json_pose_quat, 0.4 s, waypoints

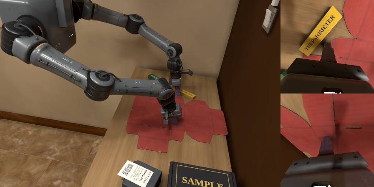R 668 -29 18, 35 26 -90, -93 -2 -37, 0. L 666 243 15, 24 2 -97, 3 -100 -1, 0. Base. Camera 614 -931 797, -13 81 -57, 98 19 4
{"right": {"position": [0.668, -0.029, 0.018], "rotation": [0.221, -0.713, 0.664, -0.039], "gripper": 0.000}, "left": {"position": [0.666, 0.243, 0.015], "rotation": [0.007, -0.992, -0.013, -0.122], "gripper": 0.000}, "base": [0.000, 0.000, 0.000]}

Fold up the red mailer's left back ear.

{"right": {"position": [0.667, -0.030, 0.010], "rotation": [0.222, -0.713, 0.664, -0.038]}, "left": {"position": [0.666, 0.231, 0.038], "rotation": [-0.033, -0.992, -0.007, -0.123]}}
